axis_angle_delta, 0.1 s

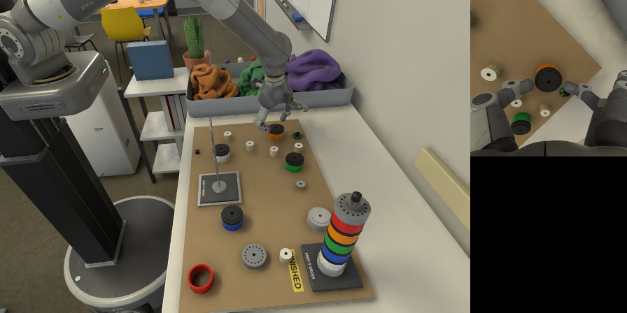R 716 13 67, 9 9 -99, 83 54 12, 54, tips 0 -40 162, 30 125 157, 0 38 165, -30 124 158. Base. Camera 520 -766 626, 4 75 -67, 99 -10 -5

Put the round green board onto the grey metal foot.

position: 0.1 0.0 0.1; gripper: 5.1; thumb: 0.0 0.2 -0.3; index: 0.0 0.0 0.0; middle: 0.0 -0.4 -0.5; ring: 0.0 0.1 -0.1
base: 0.0 0.0 0.0
